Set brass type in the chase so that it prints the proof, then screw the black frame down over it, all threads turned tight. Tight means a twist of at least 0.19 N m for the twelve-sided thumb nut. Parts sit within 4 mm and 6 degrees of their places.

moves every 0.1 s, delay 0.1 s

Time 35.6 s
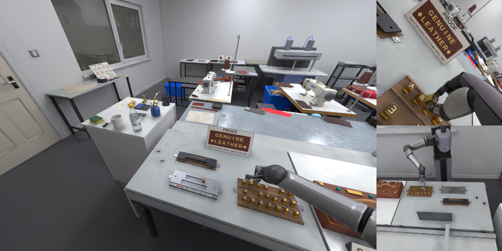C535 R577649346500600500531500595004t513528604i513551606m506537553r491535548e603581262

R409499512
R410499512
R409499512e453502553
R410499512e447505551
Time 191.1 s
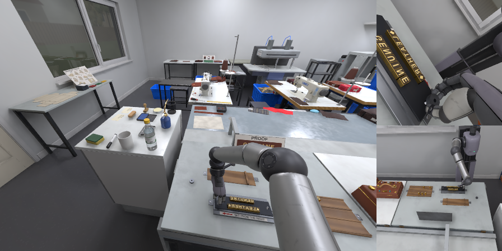C535 R536655326500600500501500400018t513524604i520554605m505555605r492536547e555565297

R499506498
R499507499
R499507499
R499506499
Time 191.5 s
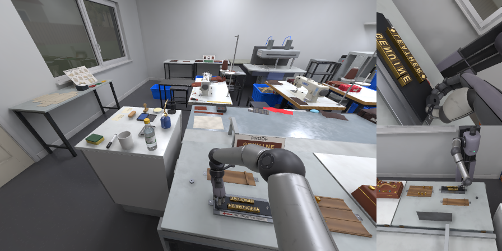C535 R536658326500600500501500400018t513524604i520554605m505555605r492536547e554567298

R499504499
hold
hold
hold
hold
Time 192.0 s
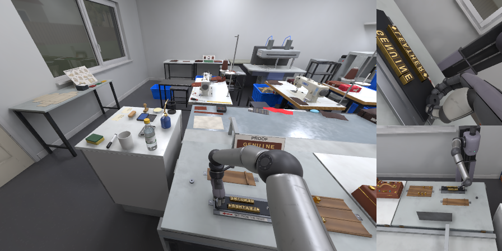C535 R536659326500600500501500400018t513523604i520554605m505555605r492536547e554568298

hold
R500500499
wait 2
R499500498t500513497i499494498
R499500498500504500500t500514496m500493497
R499500498500524500500
R499500498501547500500
R499500498501565500500m500494498
R499500499500573500500
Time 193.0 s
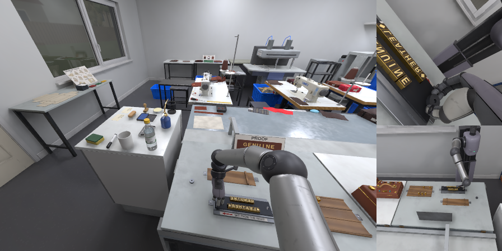C535 R536659325500600501472501404018t512523605i520553605m505554605r492536547e561567296

R499500499500577501500
R499500499500578501500
R499500499500579501500
R499500500499579501500
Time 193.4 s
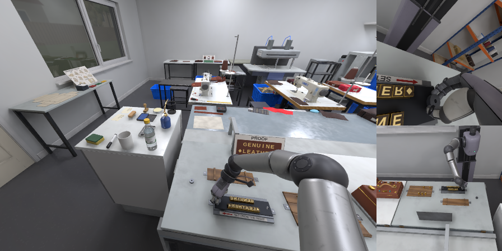C535 R536659326500600501410501457018t511523604i520553605m505555605r492536547e575562288

R499499500499578501500t503514496m500493498
R499499500500578501500
R500500500500577500500
R500500499500577500500e521504482
